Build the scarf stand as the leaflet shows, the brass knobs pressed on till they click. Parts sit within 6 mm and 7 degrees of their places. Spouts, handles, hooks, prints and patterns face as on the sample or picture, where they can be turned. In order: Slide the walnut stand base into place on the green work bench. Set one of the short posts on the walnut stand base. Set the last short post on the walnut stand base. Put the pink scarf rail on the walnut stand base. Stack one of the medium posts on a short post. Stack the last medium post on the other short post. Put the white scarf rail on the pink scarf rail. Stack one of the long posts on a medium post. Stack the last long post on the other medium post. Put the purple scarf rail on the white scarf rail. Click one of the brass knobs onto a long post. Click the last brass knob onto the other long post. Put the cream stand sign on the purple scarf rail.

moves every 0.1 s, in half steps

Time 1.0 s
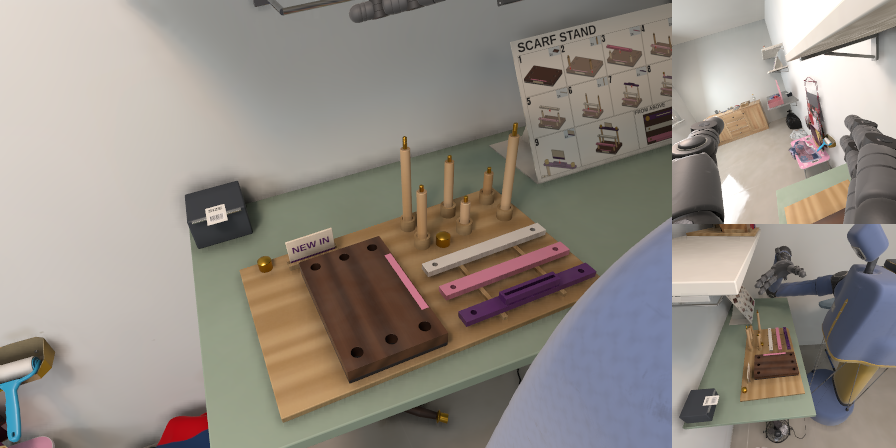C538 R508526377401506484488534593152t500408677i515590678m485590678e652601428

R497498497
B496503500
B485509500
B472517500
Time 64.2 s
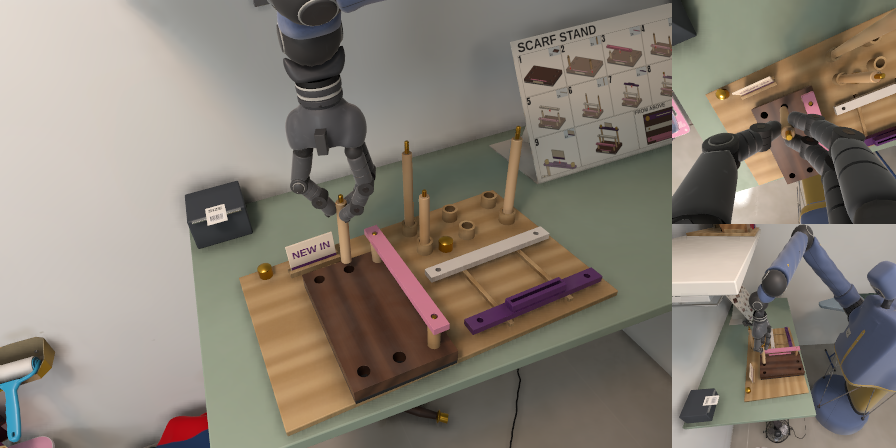C538 R487608395501600505600500492004t500486676i515514678m485512678e595500366

R495522497e484506503
Re496502501
hold
hold
hold
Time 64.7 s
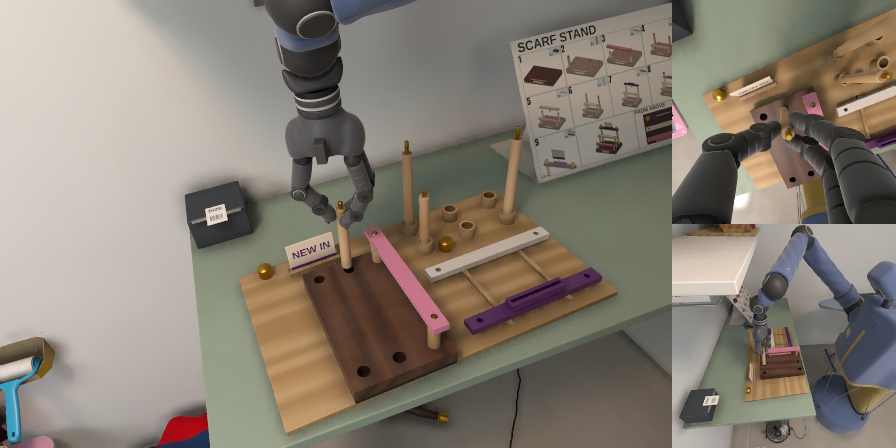C538 R487610395501600506600499492004t500486676i515514678m485512678e593500366

R498502499501500498500
R496506499500500494500
R496508499
R498510499
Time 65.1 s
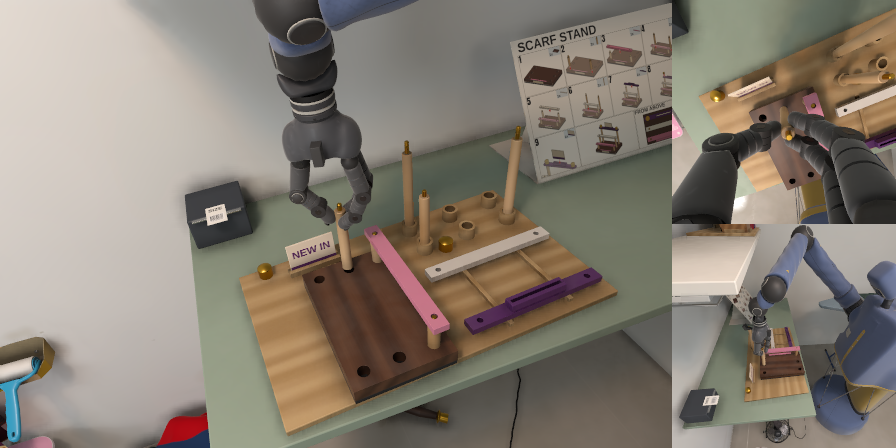C538 R487611395504600505600497492004t500486676i515514678m485512678e590501366

R499510498
R499510498
R497508497
R497510497i500493497m500496498
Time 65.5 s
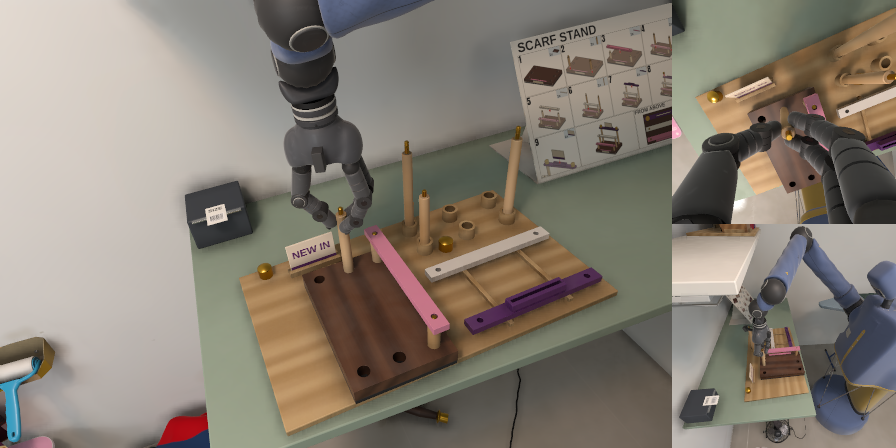C538 R487613396504600506600497491004t500486676i515514678m485512678e589502367

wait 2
R499504498
hold
Rt500505498i500495498m500497499
R499502498t500502500i500498500m500499500
Rt500499500i500501500m500501500
Rt500498500i500502500m500502500
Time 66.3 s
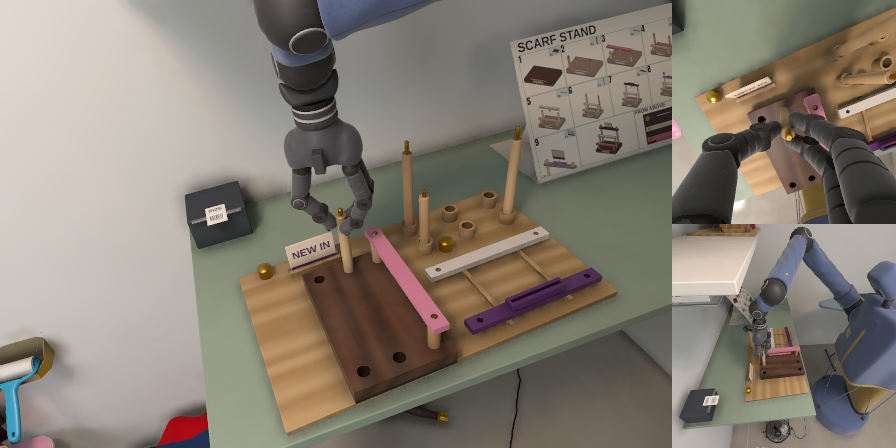C538 R487614396504600506600497492005t500485677i515514678m485512677e589502367

R497500497t500497500i500503500m500504500
R497494497t500497500i500504500m500504500
R499486498m500504500
R499474498
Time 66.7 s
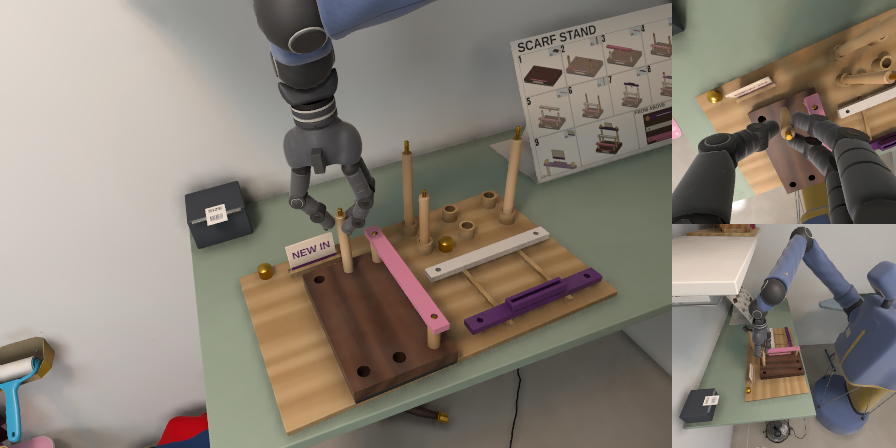C538 R487613396504600506600497492012t500482676i515518678m485516677e589502367

R497466497t500499500i500499500m500502500
R495472497t500498500i500499500
R496482499i500500501m500502501
Ri500501500
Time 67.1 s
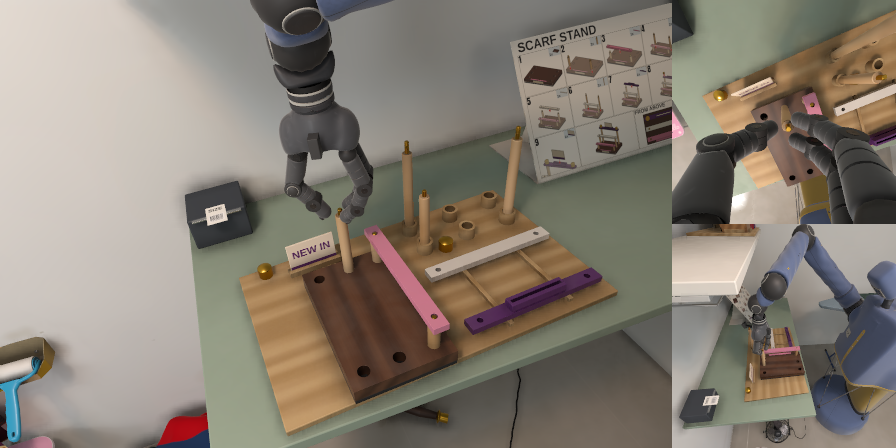C538 R486607396504600506600497492015t500480676i515518678m485518677e589499365

R498496499
hold
hold
R499500498t500504500i500496500m500496500
Rt500505500m500495500
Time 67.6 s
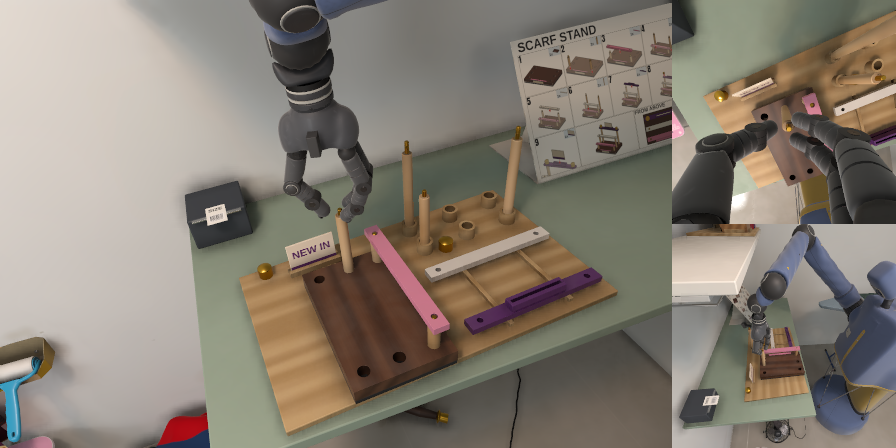C538 R486607396504600506600497492015t500481676i515518678m485518678e589499364

Rt500505500i500496500m500495500
Rt500505500i500496500m500495500
Rt500505500i500496500m500495500
Rt500505500i500496500m500495500
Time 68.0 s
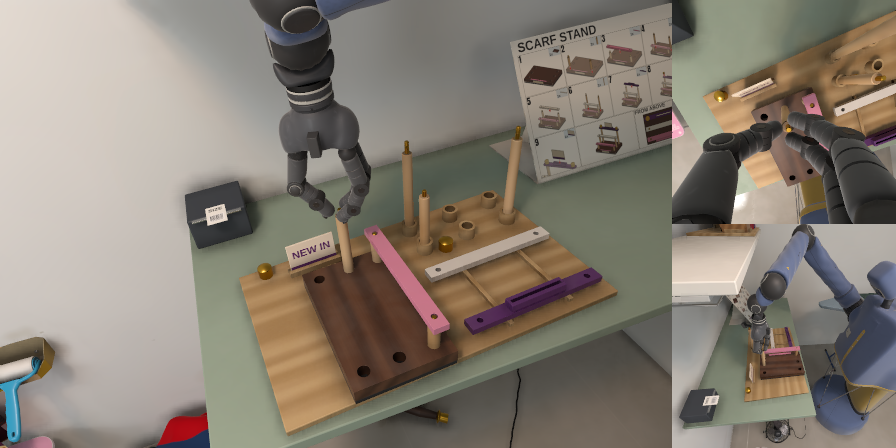C538 R486607396504600506600497492003t500487677i515513678m485512678e589499365

R499502496t500505500i500496500m500495500
R499508496t500503500i500496500
R499512498i500496500
R499518498t500502499i500499499m500498499
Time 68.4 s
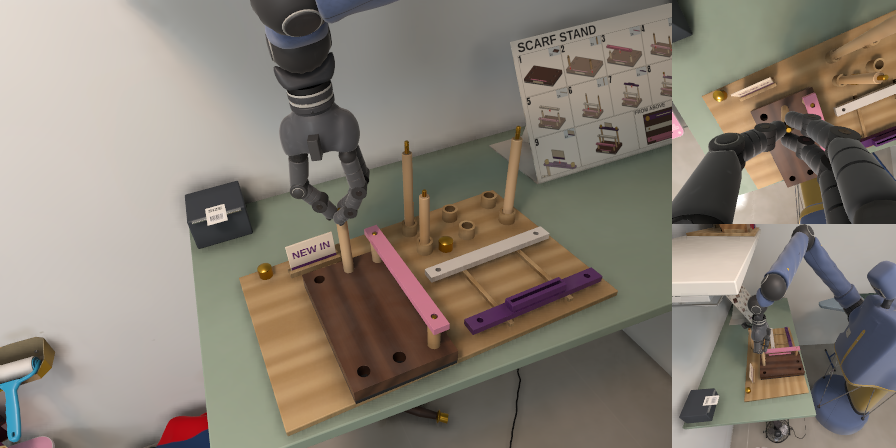C538 R486608396504600506600497492000t500491677i515510678m485507678e589500365

R499524498t500504498i500497498m500498499
R499528498
R499530498
R499530498
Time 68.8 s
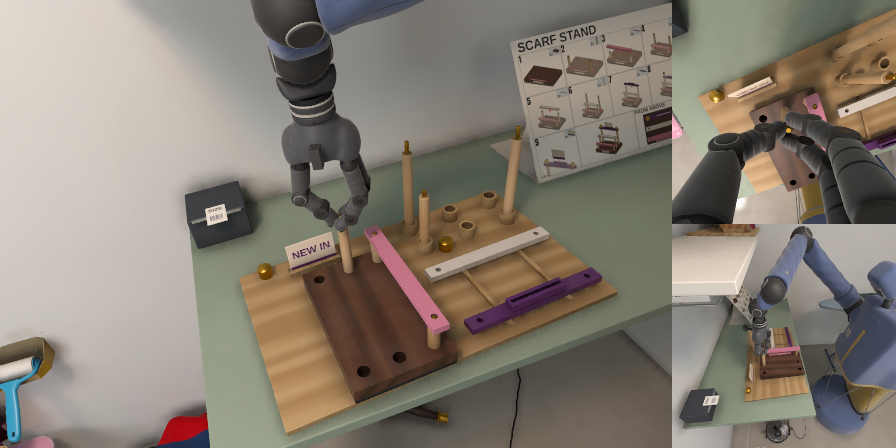C538 R486612396504600506600497492000t500492676i515510678m485506677e589502367

R499524498
R499522498
R499516498499500498500
R499510498
